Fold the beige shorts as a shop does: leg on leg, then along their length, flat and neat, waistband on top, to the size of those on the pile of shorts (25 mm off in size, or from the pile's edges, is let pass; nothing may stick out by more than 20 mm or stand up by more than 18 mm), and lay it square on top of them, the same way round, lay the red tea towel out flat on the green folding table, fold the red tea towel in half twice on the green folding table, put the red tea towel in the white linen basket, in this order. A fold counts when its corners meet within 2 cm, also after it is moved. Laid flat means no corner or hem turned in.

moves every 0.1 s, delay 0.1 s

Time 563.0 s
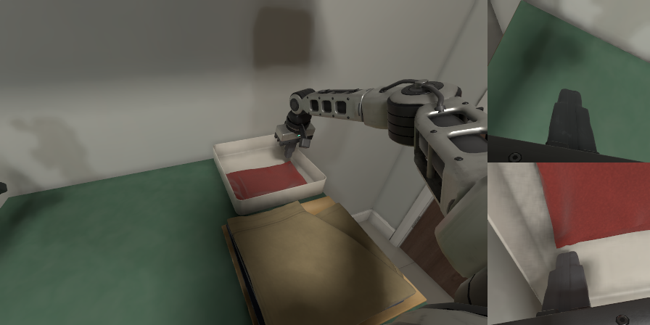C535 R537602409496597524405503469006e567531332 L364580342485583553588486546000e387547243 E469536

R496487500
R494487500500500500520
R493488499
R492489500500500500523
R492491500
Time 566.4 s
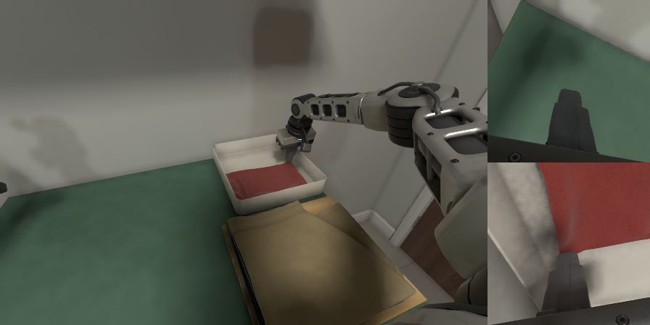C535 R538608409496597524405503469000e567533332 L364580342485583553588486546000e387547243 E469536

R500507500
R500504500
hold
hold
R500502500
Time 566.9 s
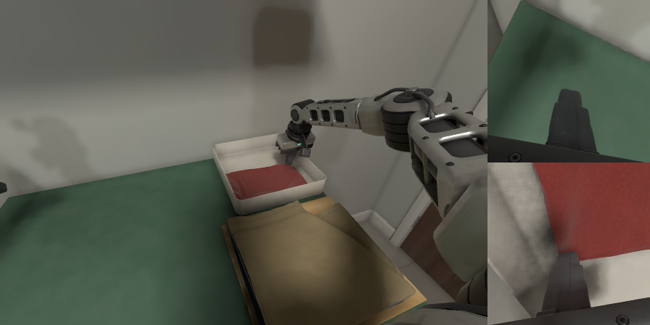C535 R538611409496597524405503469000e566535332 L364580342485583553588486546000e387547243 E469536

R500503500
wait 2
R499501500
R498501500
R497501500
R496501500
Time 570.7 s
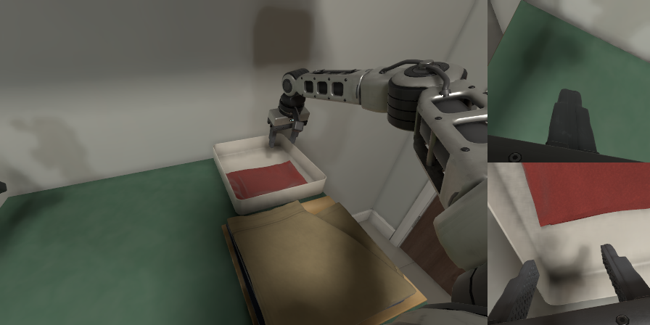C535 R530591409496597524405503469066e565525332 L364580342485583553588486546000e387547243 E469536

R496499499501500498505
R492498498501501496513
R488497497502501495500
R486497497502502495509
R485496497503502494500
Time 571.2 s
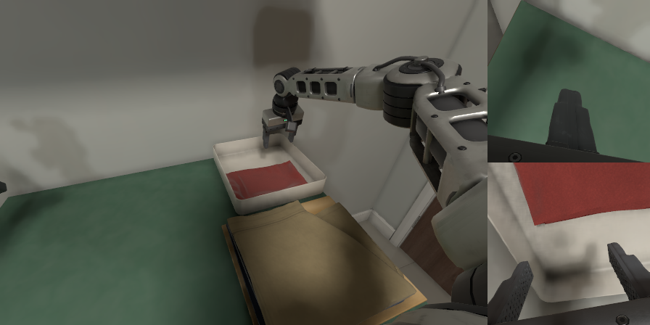C535 R526590408501596526405509471088e563524333 L364580342485583553588486546000e387547243 E469536

R484496496503502493509
R484496496503502493500
R483496496503502493508
R484496496502502494500
R486496496502501494505
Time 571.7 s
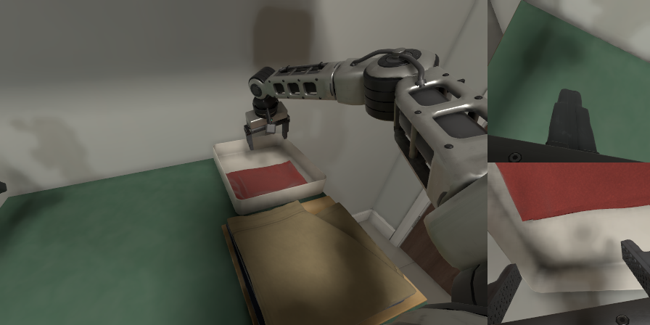C535 R517588406515594531406523475105e555522334 L364580342485583553588486546000e387547243 E469536

R489497497502501495500
R491497498502501496500
R494498499
hold
hold
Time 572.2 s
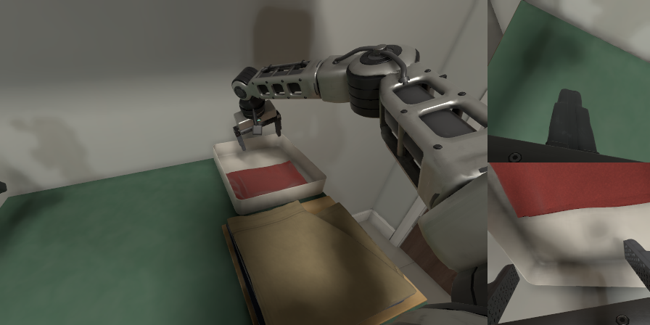C535 R512586405522592533407530477110e549521334 L364580342485583553588486546000e387547243 E469536

R499499499499499503500
R498497497498498506500
R497494496497497508500
R495493496496497509500
R495493496496496510500e512496498
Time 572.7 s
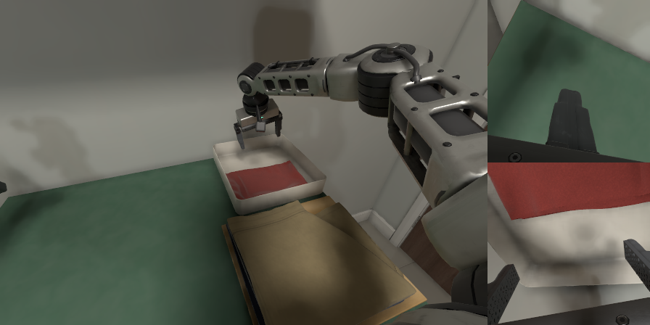C535 R511584403512594531406521474110e552520334 L364580342485583553588486546000e387547243 E469536

R495492495496496511500
R495492494496496512500
R494492495496496512500
R496492495496496511500
R496493495496496510500
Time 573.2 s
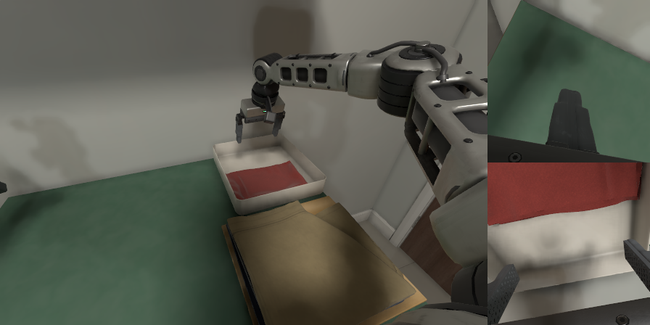C535 R508580401490597524406498466110e560520333 L364580342485583553588486546000e387547243 E469536

R496494496497497508500
R497495497498498506500
R498497498499498504500
hold
hold
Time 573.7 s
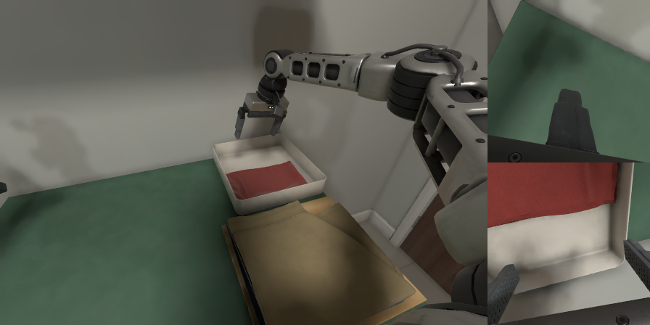C535 R507577399477595519409486461110e564521332 L364580342485583553588486546000e387547243 E469536

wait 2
R502494495500499498500 L500500500500500500508
R503488490500498497500 L500500500500500500516
R503484486500498496500
R503482484500497495500 L500500500500500500512
R504481480500496494500
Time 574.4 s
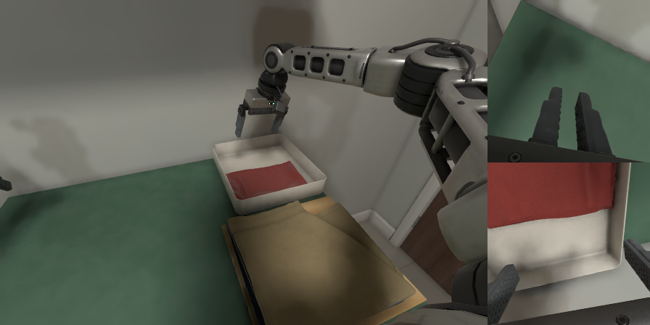C535 R508573395480596519409489459110e566519331 L364580342485583553588486546016e387547243 E469536

R504480478500496494500e509487494 L500500500500500500513
R504482475500496494500e510487493
R504484473500495494500 L500500500500500500514
R504486471500494494500
R504487470500492495500 L500500500500500500514
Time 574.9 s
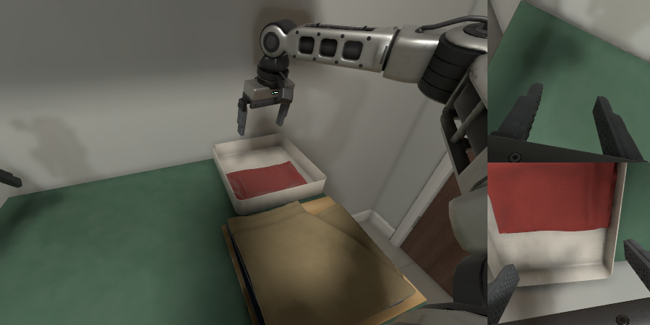C535 R510563383490598518412500452110e572513327 L364580342485583553588486546055e387547243 E469536

R503488468499491495500
R503489467499492495500 L500500500500500500513
R502490466499492495500e509494493
R502492467499492496500e509494493 L500500500500500500512
R502493468499492496500
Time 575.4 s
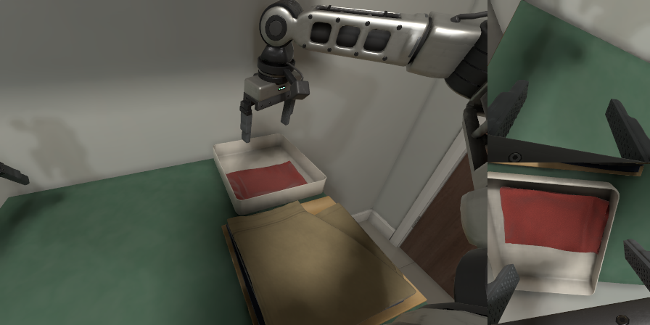C535 R511557365496598517421508439110e578511324 L364580342485583553588486546082e387547243 E469536

R502495469500493496500 L500500500500500500509
R501496471500494496500 L500500500
R501498473499494496500 L500500500500500500507
R501499477499494497500
R501499481500496498500
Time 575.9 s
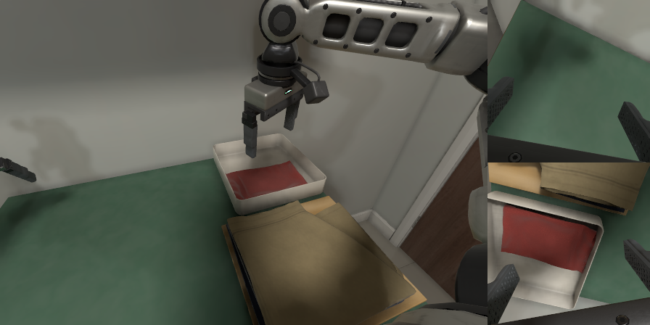C535 R512554349501599517430513430110e581509322 L364580342485583553588486546110e387547243 E469536

R500499489500498499500
R500500496
hold
hold
hold
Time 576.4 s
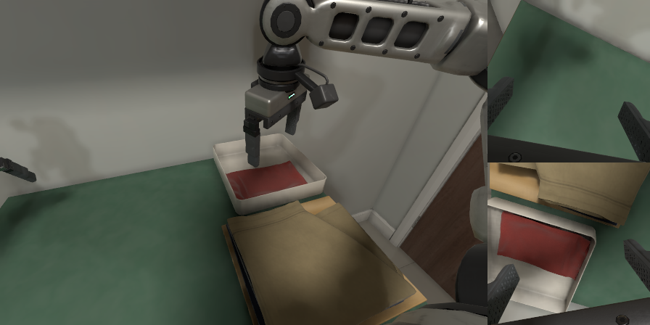C535 R512554343503599517433514427110e582509321 L364580342485583553588486546110e387547243 E469536

hold
hold
hold
hold
hold
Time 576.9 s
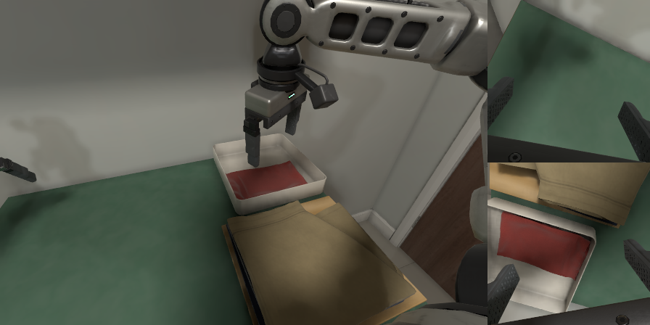C535 R513554343503599517433514427110e582509321 L364580342485583553588486546110e387547243 E469536

done
